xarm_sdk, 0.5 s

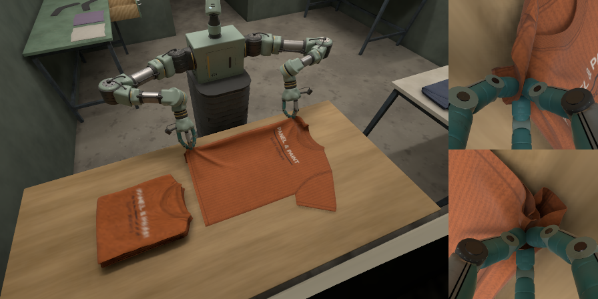R 441 -290 79, 50 0 -87, -87 0 -50, 2, tips 0 -5 147, 8 7 146, -9 8 146. L 441 277 79, 50 0 -87, 87 0 50, 3, tips 0 6 147, 9 -7 146, -9 -7 146. Base. Camera 1111 -347 893, -58 20 -79, 35 94 -2
right.set_servo_cartesian([441.4, -290.1, 78.9, -150.1, 0.0, -90.0])
right.set_gripper_position(13)
right.move_thumb(0.0, -4.9, 147.2)
right.move_index(7.9, 6.5, 146.4)
right.move_middle(-9.3, 7.7, 146.5)
left.set_servo_cartesian([440.9, 277.1, 79.1, 150.1, 0.0, 89.8])
left.set_gripper_position(20)
left.move_thumb(0.0, 5.7, 146.6)
left.move_index(9.2, -7.5, 146.2)
left.move_middle(-8.7, -7.4, 145.6)
base.move(0.0, 0.0, 0.0)

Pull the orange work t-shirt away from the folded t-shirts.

right.set_servo_cartesian([444.0, -290.2, 77.7, -150.3, 0.0, -90.0])
right.set_gripper_position(231)
right.move_thumb(0.0, 25.6, 124.7)
right.move_index(-24.7, -14.3, 115.5)
right.move_middle(24.9, -13.8, 115.5)
left.set_servo_cartesian([443.7, 277.3, 77.8, 150.1, 0.0, 89.8])
left.set_gripper_position(211)
left.move_thumb(0.0, -23.5, 125.0)
left.move_index(-23.7, 13.6, 116.2)
left.move_middle(22.8, 12.5, 116.4)
base.move(-14.4, 0.1, 0.0)
